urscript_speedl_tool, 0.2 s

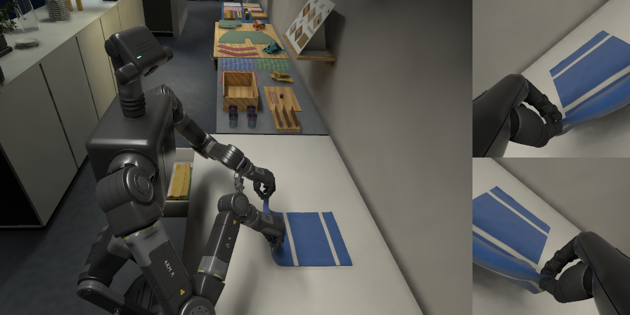R 155 802 615, 18 98 1, 98 -18 3, 0, tips 17 37 125, 22 52 126, 9 52 127, -13 47 122, -27 49 110. L 146 802 810, 17 99 1, -98 17 -4, 0, tips 15 -36 125, 22 -51 126, 7 -50 125, -13 -47 122, -27 -49 109. Base. Camera 1731, 3 61 79, 100 -4 0

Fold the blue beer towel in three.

speedl(in_tool([0.005, -0.001, 0.054, 0.00, 0.00, 0.00]), a=5) # right
rq_move(255) # right
set_thumb([0.000, 0.000, 0.000]) # right
set_index([0.000, 0.000, 0.000]) # right
set_middle([0.000, 0.000, 0.000]) # right
set_ring([0.000, 0.000, 0.000]) # right
set_little([0.000, 0.000, 0.000]) # right
speedl(in_tool([-0.001, 0.001, 0.055, 0.00, 0.00, 0.00]), a=5) # left
rq_move(255) # left
set_thumb([0.000, 0.000, 0.000]) # left
set_index([0.000, 0.000, 0.000]) # left
set_middle([0.000, 0.000, 0.000]) # left
set_ring([0.000, 0.000, 0.000]) # left
set_little([0.000, 0.000, 0.000]) # left
set_base([0.000, 0.000, 0.00])
